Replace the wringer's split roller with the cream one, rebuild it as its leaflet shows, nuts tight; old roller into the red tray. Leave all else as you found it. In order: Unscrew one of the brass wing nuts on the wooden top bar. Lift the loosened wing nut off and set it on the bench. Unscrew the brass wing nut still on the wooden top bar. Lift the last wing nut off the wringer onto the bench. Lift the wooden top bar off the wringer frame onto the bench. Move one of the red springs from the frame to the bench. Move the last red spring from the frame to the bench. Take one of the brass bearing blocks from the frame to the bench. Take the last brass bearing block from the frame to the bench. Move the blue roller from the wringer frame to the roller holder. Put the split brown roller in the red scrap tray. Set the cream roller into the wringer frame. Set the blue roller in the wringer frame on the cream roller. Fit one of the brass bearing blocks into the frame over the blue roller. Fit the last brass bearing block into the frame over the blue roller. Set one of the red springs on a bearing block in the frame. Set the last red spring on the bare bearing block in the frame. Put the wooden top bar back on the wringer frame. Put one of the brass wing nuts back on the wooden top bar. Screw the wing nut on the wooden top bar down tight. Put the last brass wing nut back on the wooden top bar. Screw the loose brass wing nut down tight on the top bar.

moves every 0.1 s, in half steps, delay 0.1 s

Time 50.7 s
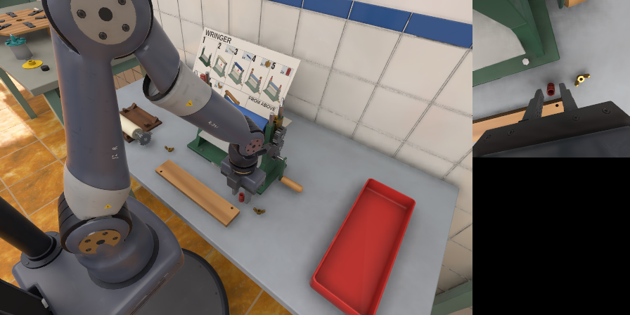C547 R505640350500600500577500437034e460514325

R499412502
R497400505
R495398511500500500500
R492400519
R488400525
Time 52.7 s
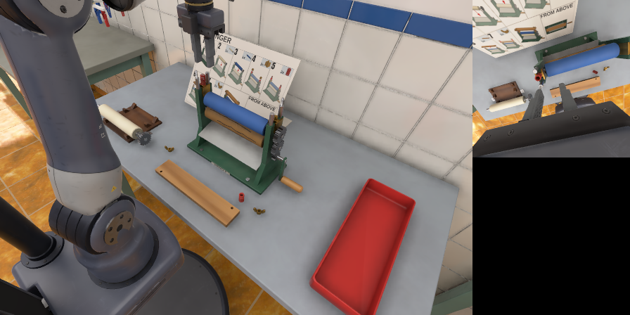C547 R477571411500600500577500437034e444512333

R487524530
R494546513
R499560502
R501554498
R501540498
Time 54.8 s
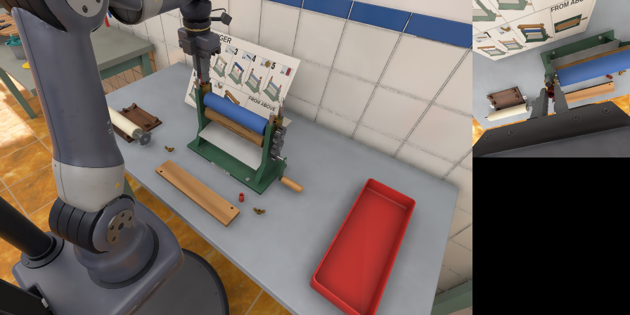C547 R475585415500600500577500437015e445513337

R501448498
R501432498
R499428497
R494444491
R486472481
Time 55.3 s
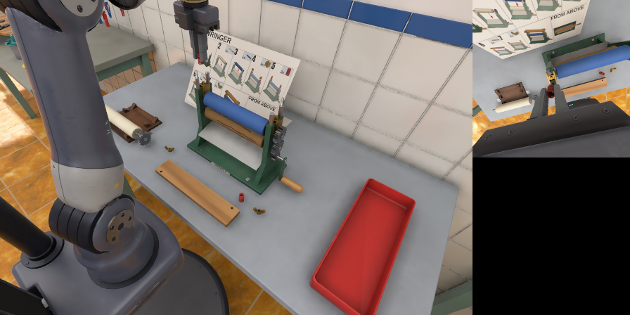C547 R475569414500600500577500437015e444513335

R471496464
R460514449
R455536441
R454556440
R458572448
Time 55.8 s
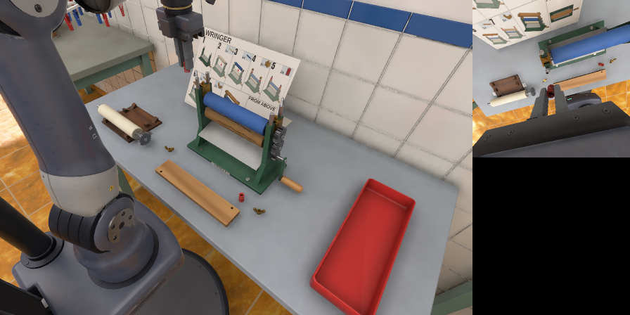C547 R464576401500600500577500437015e438509321

R466584458
R473592465
R480598472
R485598480
R487602484
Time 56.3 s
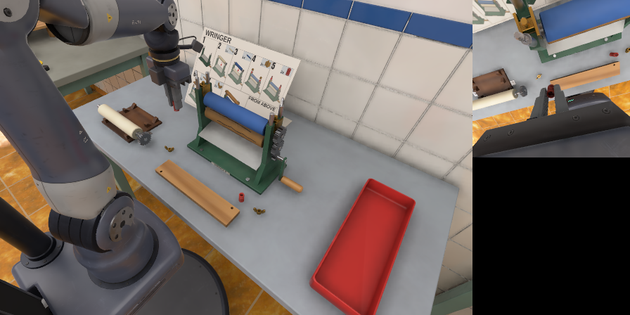C547 R457602393500600500577500437015e436509318

R492602487
R494602491
R496594495
R498586496
R499576497
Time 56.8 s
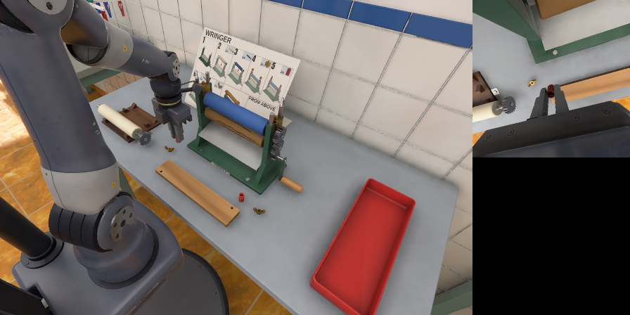C547 R455629391500600500577500437015e440511332

R499564497
R499552497
R501540498
R501528498
R501520498
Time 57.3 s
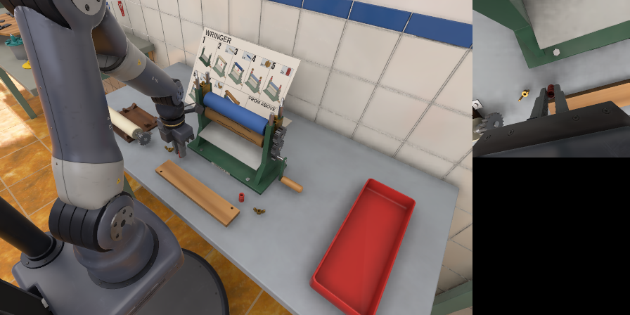C547 R455642391500600500577500437015e443515342

R501514498
R500508500
hold
hold
R500500500
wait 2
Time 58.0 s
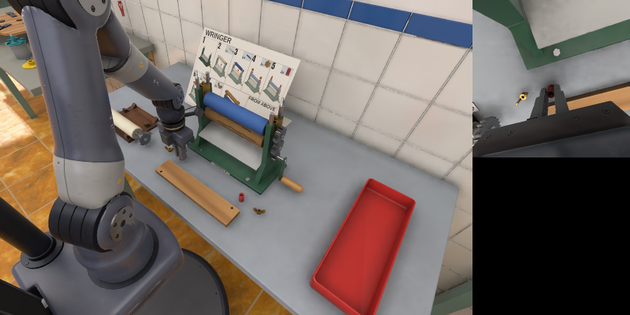C547 R455644391500600500577500437015e443516344

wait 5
R501500498500500500523
hold
hold
hold
hold
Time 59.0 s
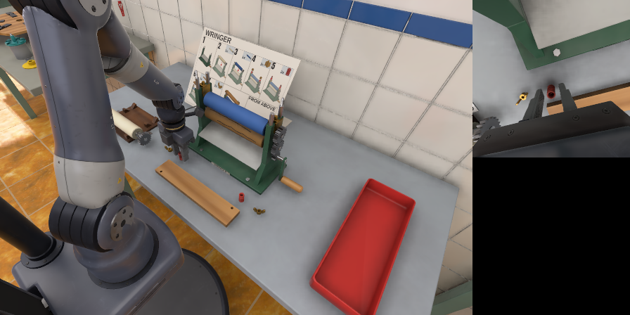C547 R455644390500600500577500437038e443516344

R500498500
hold
R501486498
R501470498
R501442498
R500416500
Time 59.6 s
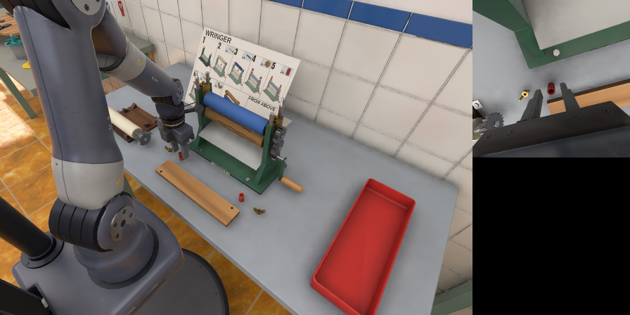C547 R455637391500600500577500437038e441513338

R502400501
R503396502
R507392504
R509392508
R513394513
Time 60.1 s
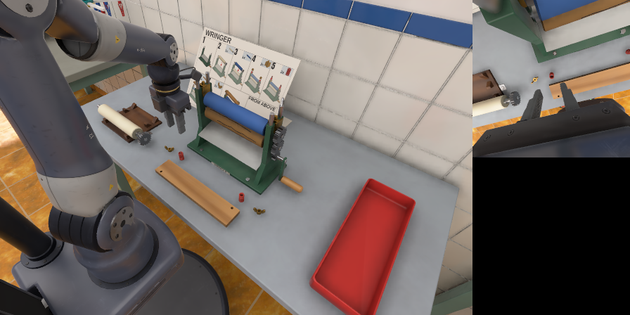C547 R456608392500600501577500437038e437509320

R517396518
R522398524
R528402531
R535410541
R541422550
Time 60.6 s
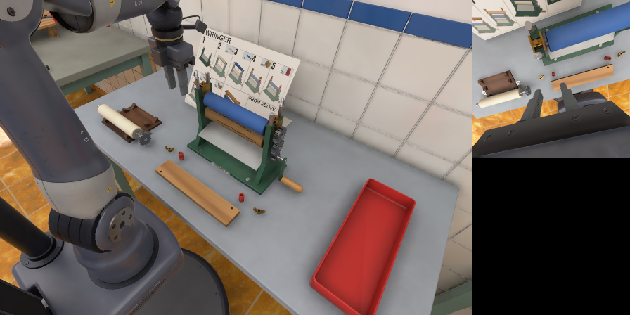C547 R463581399500600500577500437038e437509320

R549438560
R554458563
R546480553
R533498537
R517526521
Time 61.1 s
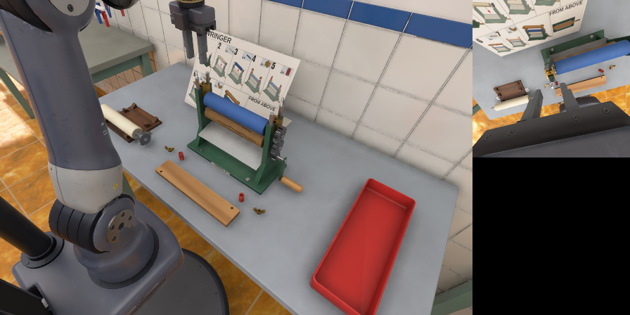C547 R474571414500600500577500437038e444513335

R507556507
R500572500
R499574497
R501562498
R501546498
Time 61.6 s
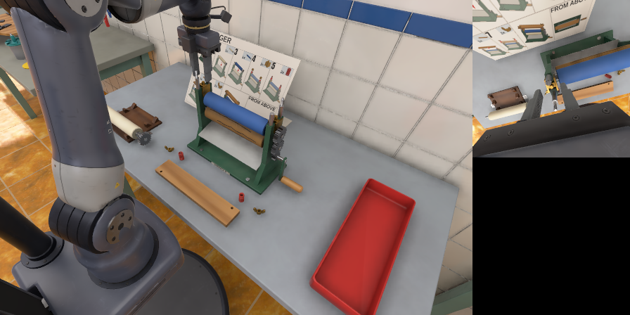C547 R475589415500600500577500437038e445514338

R501528498
R501518498
R501510498
hold
hold
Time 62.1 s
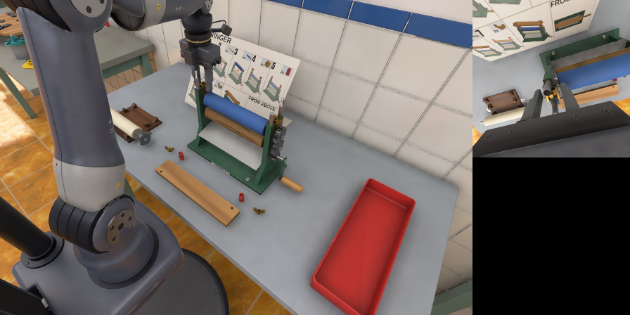C547 R475594415500600500577500437038e445514339

R498498499500500500462
hold
hold
hold
hold
R501492498
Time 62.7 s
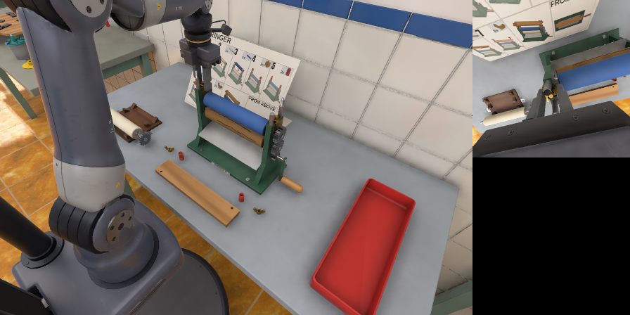C547 R475594415500600500577500437024e445514339

R499482497
R499468497
R501456498
R501434498
R499414497
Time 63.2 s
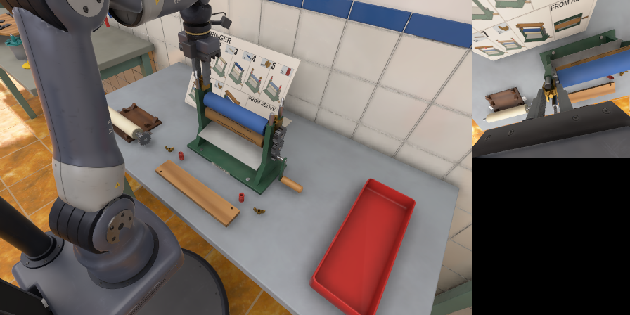C547 R475586415500600500577500437024e445513337

R499408497
R499416497
R499442490
R496470478
R491494453
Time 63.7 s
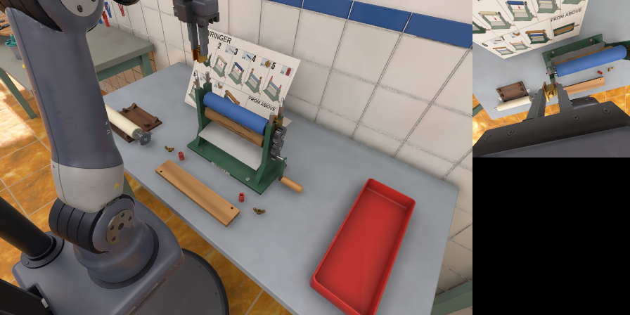C547 R475566414500600500577500437024e444512334

R485514429
R481534417
R483550418
R485566429
R487580441
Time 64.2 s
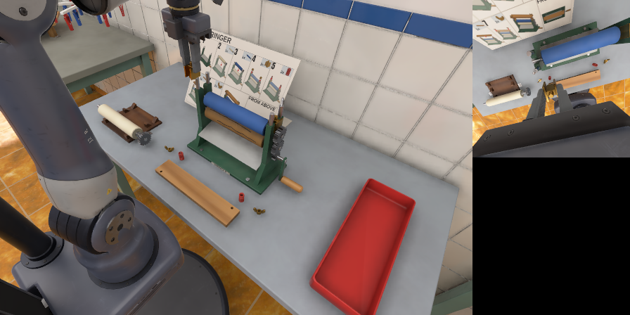C547 R471574395500600500577500437024e437509316

R489588452
R491594460
R494596469
R497598476
R497600483
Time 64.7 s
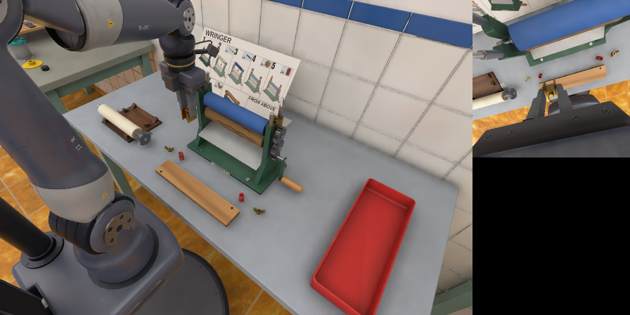C547 R468600384500600500577500437024e436509314

R496598488
R498596489
R500590493
R501578496
R499566497
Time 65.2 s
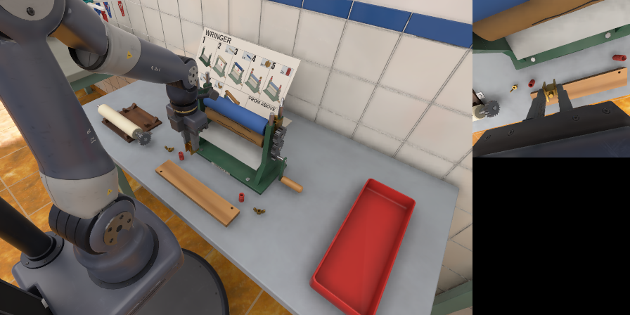C547 R468627381500600500577500437024e442511327

R498554499
R500542500
R501530498
R501522498
R500514500
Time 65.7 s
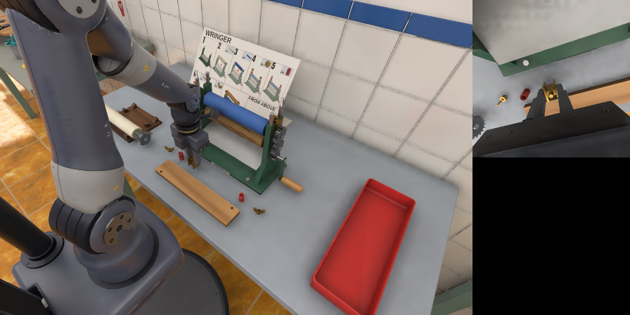C547 R468639381500600500577500437024e446513336

R500510500
hold
R501502498
hold
hold
R500498500
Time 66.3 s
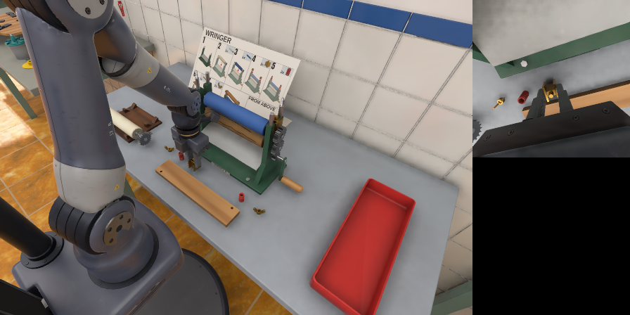C547 R468641381500600500577500437024e447514337

hold
hold
hold
R501500498500500500514
hold
hold
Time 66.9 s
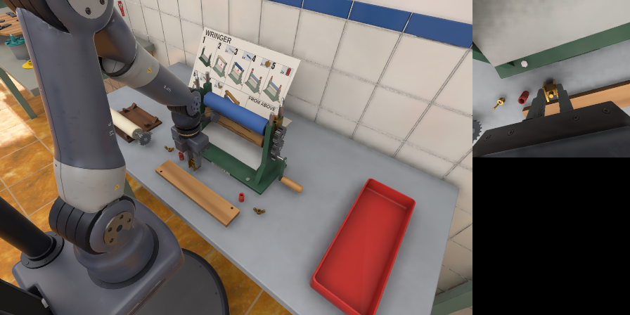C547 R468641381500600500577500437033e447514337

hold
R501496498
R499480497
R499460497
R501432498
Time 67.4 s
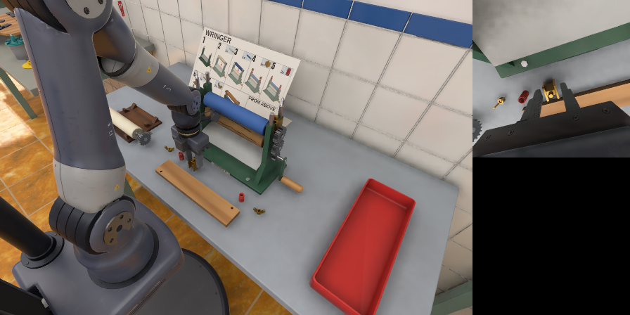C547 R468638381500600500577500437038e445512333

R504408498
R508396498
R514394497
R521394495
R528394495
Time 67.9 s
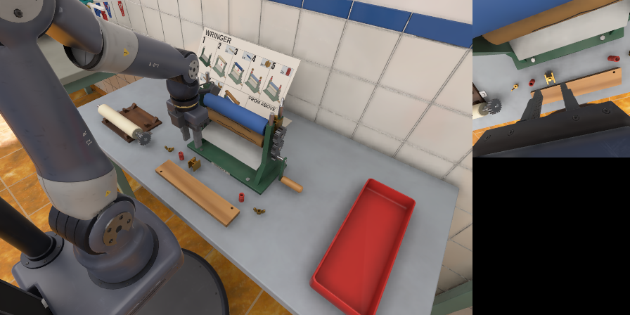C547 R470612381500600500577500437038e437509315

R539398495
R549404495
R562410491
R572418490
R583430491
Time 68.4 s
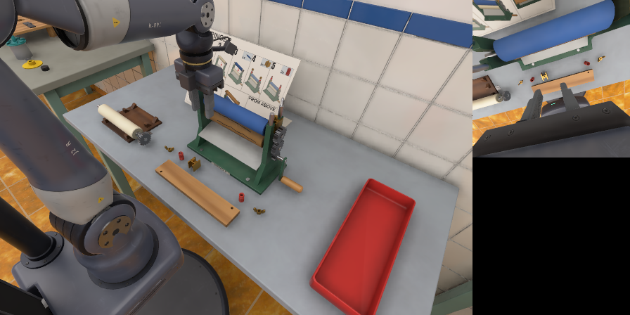C547 R482586379500600500577500437038e435509312

R592442489
R600454488
R603466487
R605476486
R603484487
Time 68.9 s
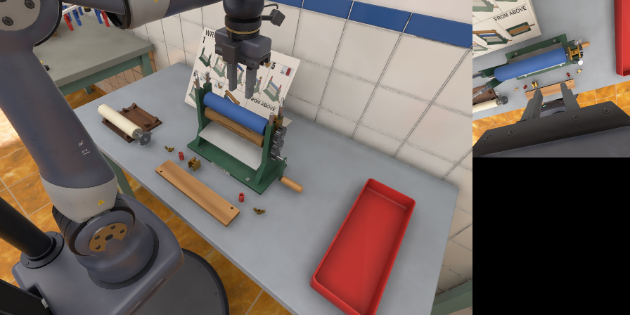C547 R508572376500600500577500437038e447510321

R584494489
R560506492
R529532496
R508560498
R498572499
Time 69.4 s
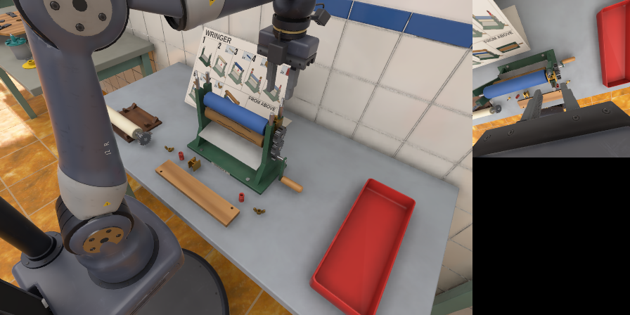C547 R525576374500600500577500437038e456513326

R498574499
R498560499
R500540500
R500524500
R499516497
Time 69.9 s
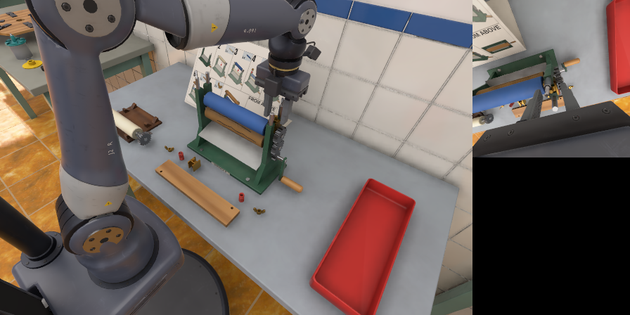C547 R525592375500600500577500437038e458514327

R499508497
hold
hold
hold
R500498500500500500462
